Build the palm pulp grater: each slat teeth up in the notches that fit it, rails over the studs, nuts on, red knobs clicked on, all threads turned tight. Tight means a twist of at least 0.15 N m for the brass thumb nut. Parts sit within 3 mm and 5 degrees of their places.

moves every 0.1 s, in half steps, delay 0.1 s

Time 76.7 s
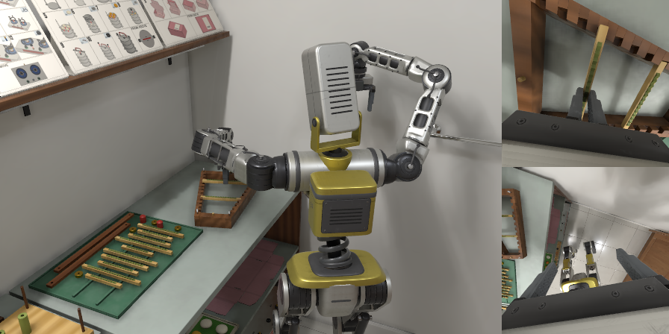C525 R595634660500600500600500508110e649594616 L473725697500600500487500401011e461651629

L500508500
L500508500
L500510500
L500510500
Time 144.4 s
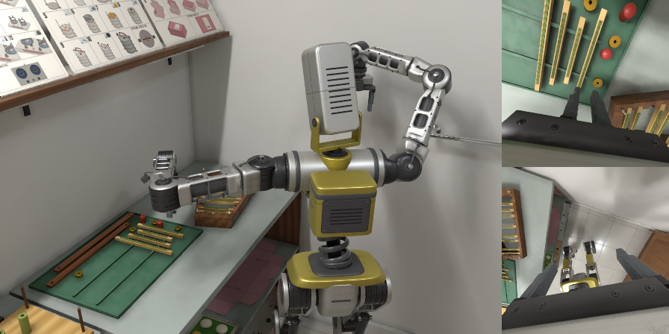C525 R595634660500600500600500508110e650594616 L424716610500600500534500594021e442657540

L429532448500510500500
L452546464499506502500
L474546482
L488534493
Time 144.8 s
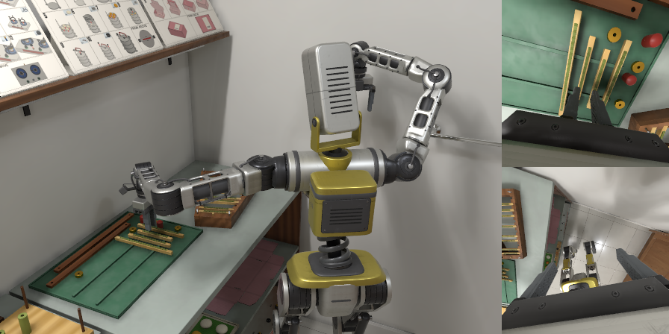C525 R595634660500600500600500508110e650594616 L411724601500600500539500592021e443657538

L497518498
L500506500
hold
L502500501500502500500
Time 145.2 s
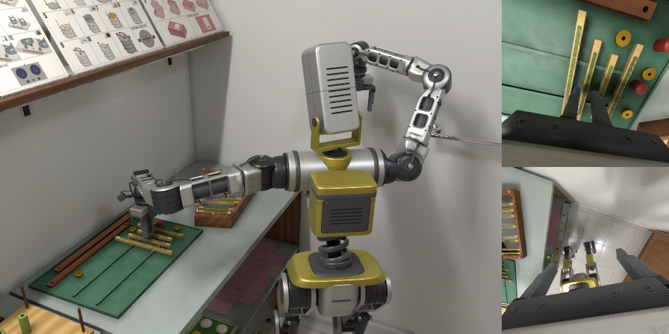C525 R595634660500600500600500508110e650594616 L410727600500600500539500592021e443657538

hold
hold
L499508502
L497516501e498506503
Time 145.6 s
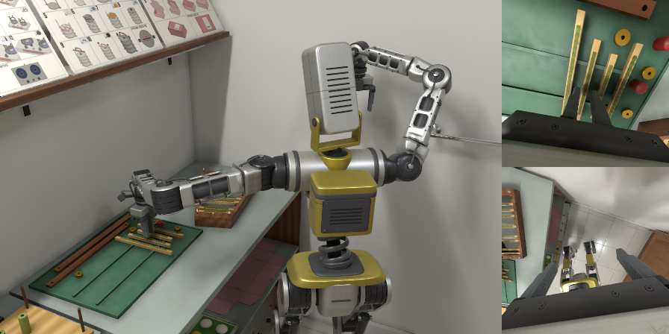C525 R595634660500600500600500508110e650594616 L410728600500600500540500592021e443656538

L497522501e500512504
Re500496500 L499524502e497506505
L500522500
L501518498
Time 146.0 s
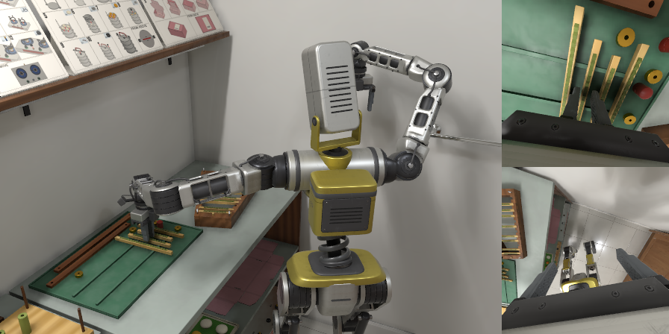C525 R595634660500600500600500508110e650594616 L409733600500600500540500592021e442658539

hold
L500502500
hold
L500500500500500500479
hold
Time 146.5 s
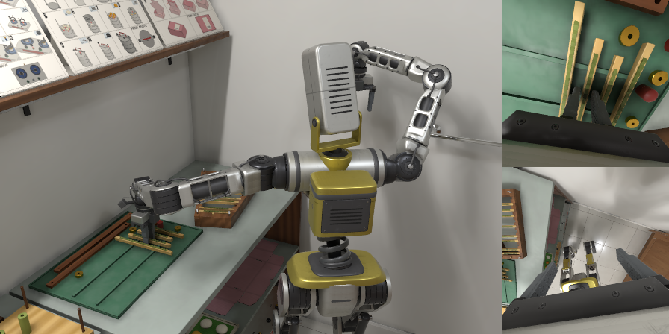C525 R595634660500600500600500508110e649594616 L409734600500600500540500592021e442658540

hold
hold
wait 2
L500488500
L500474500
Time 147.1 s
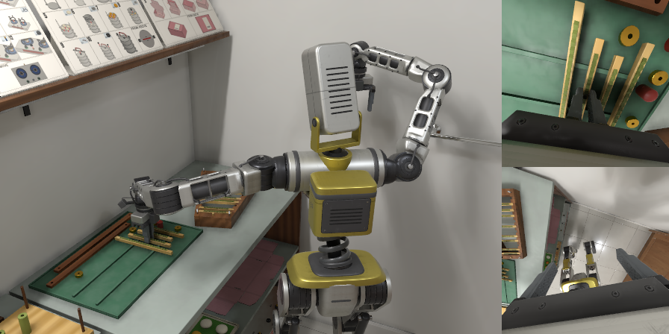C525 R595634660500600500600500508110e649594616 L409734600500600500540500592011e442658540

L502456504
L510442511
L527438533500496500500
L544442555500494500500
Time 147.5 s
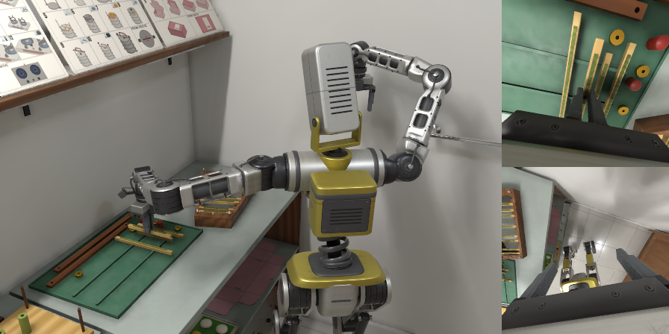C525 R595634660500600500600500508110e649594616 L411723602500600500540500592011e443657538

L557460572498494499500e482502543
L564478580498492499500
L565492583500490500500
L566498584501490498500
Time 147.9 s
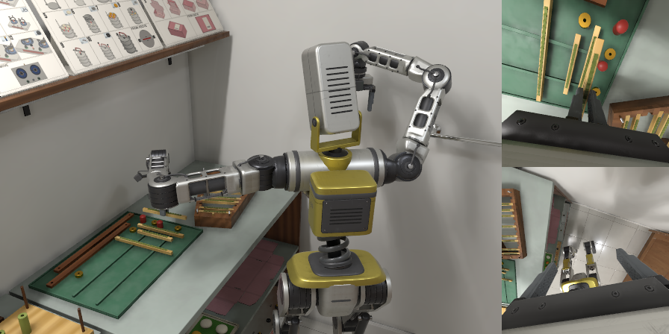C525 R595634660500600500600500508110e649594616 L426715621499600499533501594011e438656550

L568500585501490498500
L568500585502490501500
L566500584502490501500
L566500584501490498500
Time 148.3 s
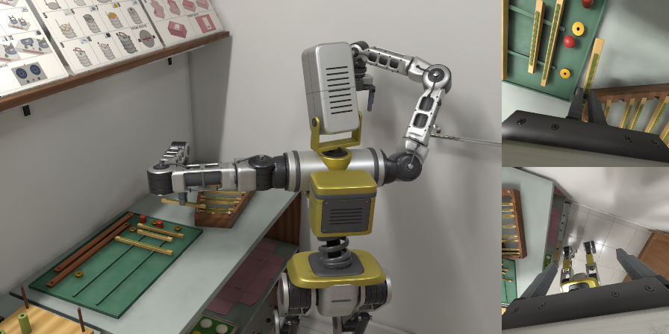C525 R595634660500600500600500508110e649594616 L440716639499600500526500597011e435654568

L566500584501490498500
L567500582500490500500
L567500582500490500500
Re501500498 L566502584502492501500e522490595
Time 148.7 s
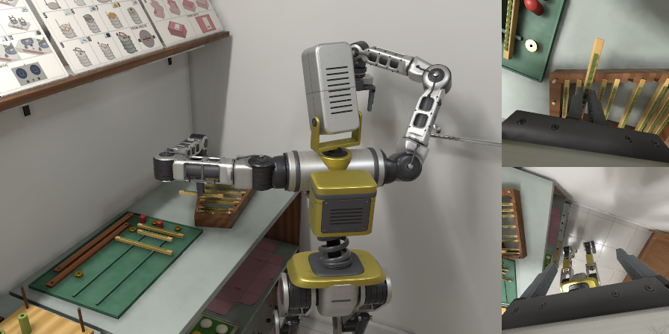C525 R595634660500600500600500508110e649594616 L455716658500600499518501598011e437653589

L564510580502492501500e529492592
L560518575501494498500e532500582
L547532558501496498500e531506565
L530538539
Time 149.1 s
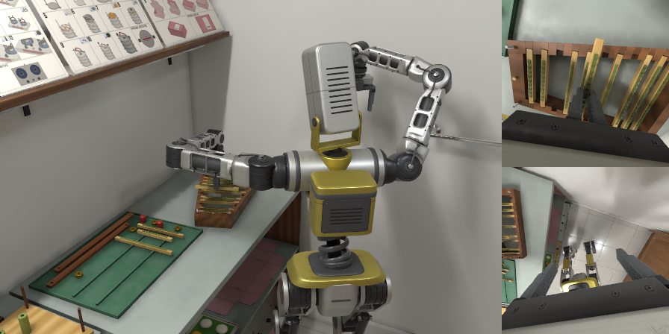C525 R595634660500600500600500508110e649594615 L467719672500600499514500599011e442652604

L515532518
L504524505
L500512500
L500504500
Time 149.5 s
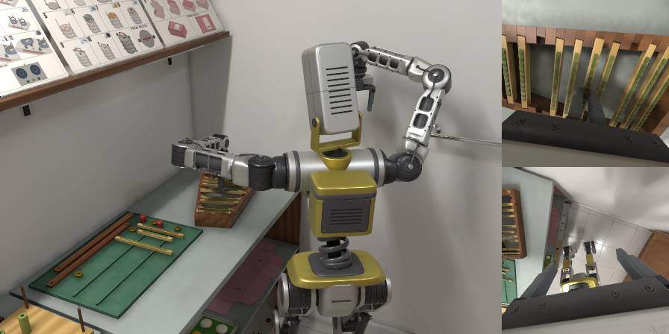C525 R595634660500600500600500508110e649594615 L470725676500600500514500599011e445654610

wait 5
L500500500
L503502499
L503506499
L502508501
L500510500
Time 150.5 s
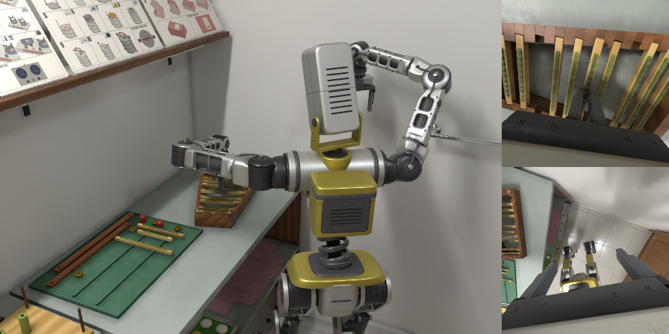C525 R595634660500600500600500508110e649594615 L470726676500600500514500599011e445655610

L500510500
L500508500
L500508500
L500510500
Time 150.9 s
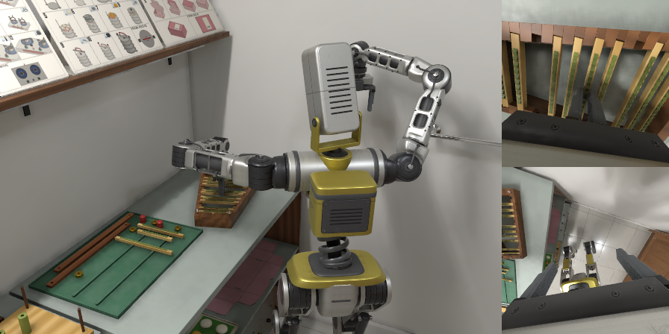C525 R595634660500600500600500508110e649594615 L470728676500600500514500599011e446656610

L500510500
L500508500
hold
hold
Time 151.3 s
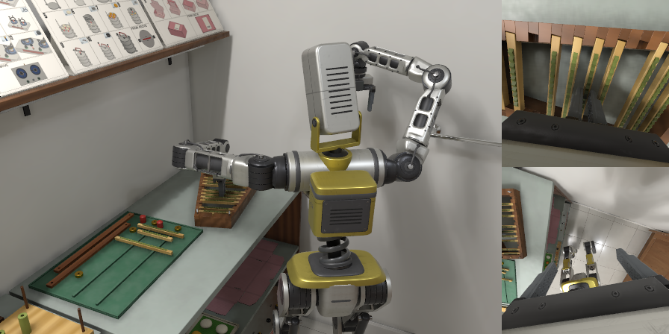C525 R595634660500600500600500508110e649594615 L470730676500600500514500599011e446656611

L500502500500500500510
hold
hold
hold
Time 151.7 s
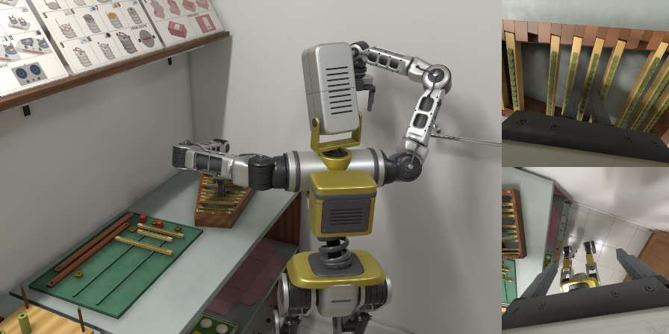C525 R595634660500600500600500508110e649594615 L470730676500600500514500599021e446656611

hold
L500488500
L501476498
L495460492
L485448482
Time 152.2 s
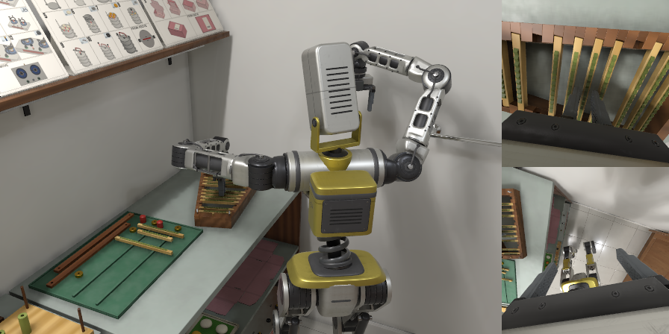C525 R595634660500600500600500508110e649594615 L470726676500600500514500599021e445655610

L468448460500504500500
L452460436500506500500
L441476423498506499500
L436488420498506499500
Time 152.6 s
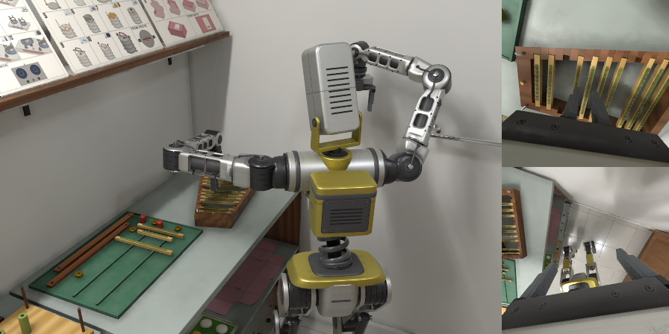C525 R595634660500600500600500508110e649594615 L462716665500600501516499599021e440653599

L436496420500508500500
L437500418499508502500
L437500418499508502500
L437500418498508499500
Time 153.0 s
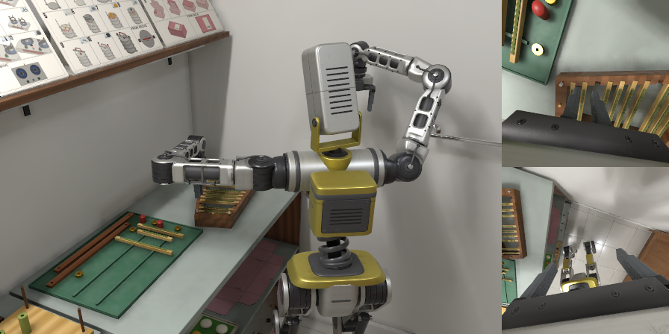C525 R595634660500600500600500508110e649594615 L448715647500600500522500598021e435653579

L437500418498508499500
L437500418500510500500
L437500418500510500500e516512419
L437502418499508502500e519514425
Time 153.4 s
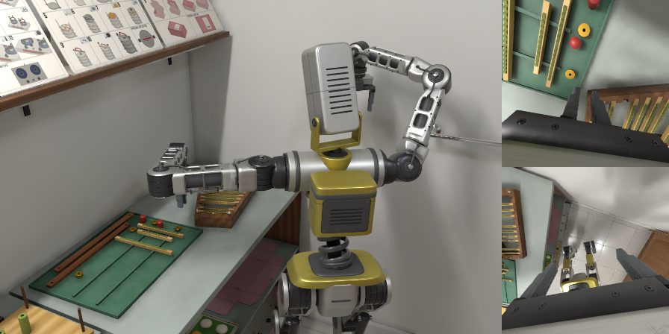C525 R595634660500600500600500508110e649594615 L434715629500600501529499596021e436654559

L436502420499508502500e522510429
L434500419500508500500e523506439
L437502418498508499500e523508446
L439506419498508499500
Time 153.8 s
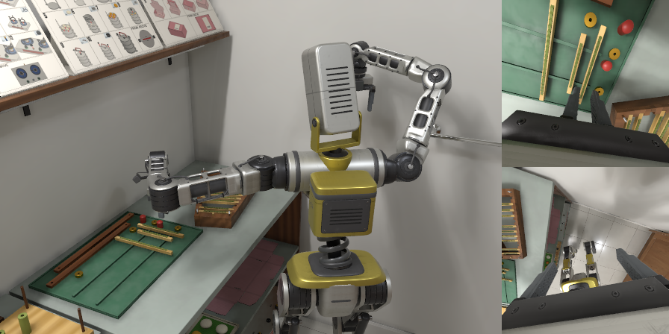C525 R595634660500600500600500508110e649594615 L420715611500600501535499594021e440657543

L440518425500506500500
L445530432499504502500
L462540451499504502500
L478544471
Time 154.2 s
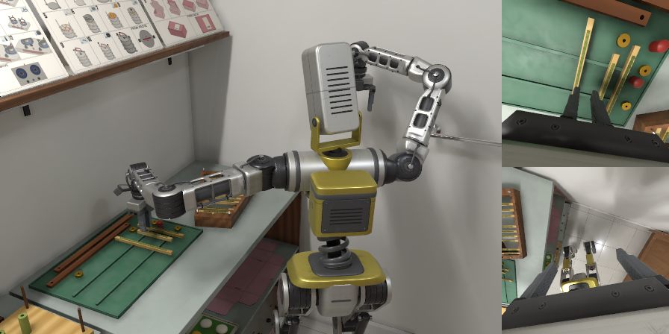C525 R595634660500600500600500508110e649594615 L408720595500600500539500592021e445657534

L489536487
L496524495
L500512500
hold
